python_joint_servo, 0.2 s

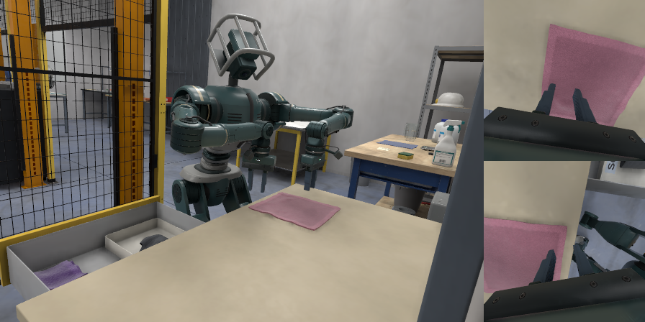R joints 81 34 -89 130 -98 92 -26, 303 -84 225, 0 0 -100, -84 -54 0, 35. L joints 92 34 -98 112 -91 84 -89, 398 98 233, 0 1 -100, 22 -98 -1, 35. Torso joints 376. Base. Camera 1024 -820 568, -72 65 -24, 66 75 8
right.servo_j([1.418, 0.589, -1.554, 2.273, -1.717, 1.601, -0.462])
right.gripper.move(0.035)
left.servo_j([1.610, 0.588, -1.703, 1.959, -1.585, 1.462, -1.552])
left.gripper.move(0.035)
torso.move(0.376)
base.move(0.000, 0.000, 0.000)

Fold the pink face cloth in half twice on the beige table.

right.servo_j([1.427, 0.539, -1.557, 2.246, -1.710, 1.600, -0.605])
left.servo_j([1.606, 0.557, -1.698, 1.892, -1.582, 1.463, -1.588])
